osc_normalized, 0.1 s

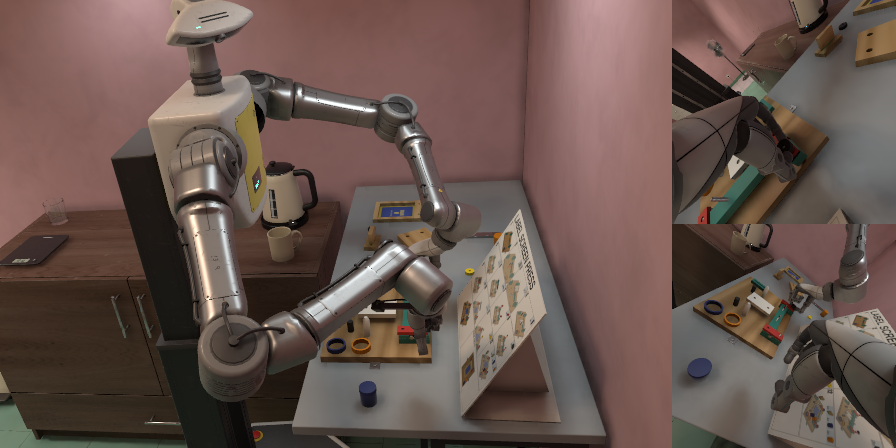R 465 -299 151, 0 0 -100, 13 99 0, 17, tips 16 27 122, 17 75 123, 7 47 80, -11 43 71. L 501 67 59, -1 -1 -100, 90 -44 -1, 9, tips 17 -34 122, 18 -69 124, 7 -49 67, -11 -46 60. Base. Camera 399 -1259 922, -7 89 -45, 99 3 -11

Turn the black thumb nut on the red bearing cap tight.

[0.000, 0.000, 0.000, 0.000, 0.000, 0.000, 0.67, 0.000, 0.000, 0.000, 0.000, 0.000, 0.000, 0.000, 0.000, 0.000, 0.000, 0.000, 0.000, -0.004, -0.001, 0.000, 0.002, 0.002, -0.342, 1.00, 0.000, 0.000, 0.000, 0.000, 0.000, 0.000, 0.000, 0.000, 0.000, 0.000, 0.000, 0.000, 0.000, 0.000, 0.000]
